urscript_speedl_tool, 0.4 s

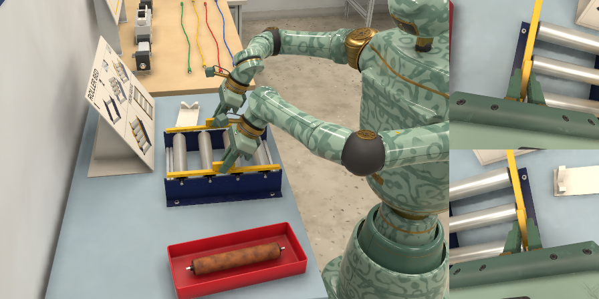R -41 776 1238, -47 88 -5, -11 0 99, 12. L -17 776 1012, -51 86 -6, -11 0 99, 12. Camera 879, -1 58 81, 100 2 0

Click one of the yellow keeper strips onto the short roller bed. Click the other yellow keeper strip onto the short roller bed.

speedl(in_tool([-0.007, 0.000, 0.017, 0.01, 0.02, 0.01]), a=5) # right
rq_move(255) # right
speedl(in_tool([-0.009, 0.001, 0.017, 0.01, -0.03, 0.00]), a=5) # left
rq_move(255) # left
